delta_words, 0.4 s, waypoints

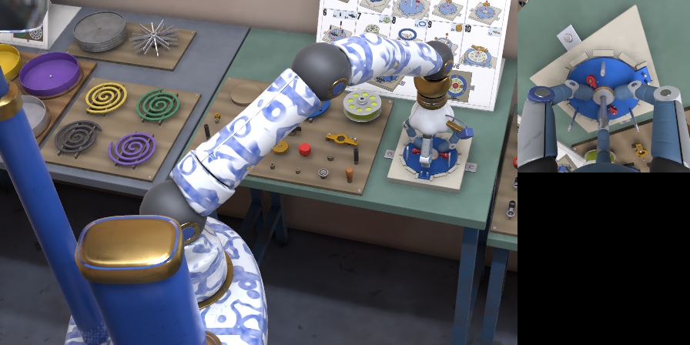R 229 1302 1295, 1 100 0, -98 1 -19, 34, tips 0 -25 133, 21 12 132, -22 12 132. Base. Camera 1317, -7 71 70, 99 10 0

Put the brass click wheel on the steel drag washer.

R left 16 up 51 away 3 open 10t500495500i503502500m496503500 B500500500
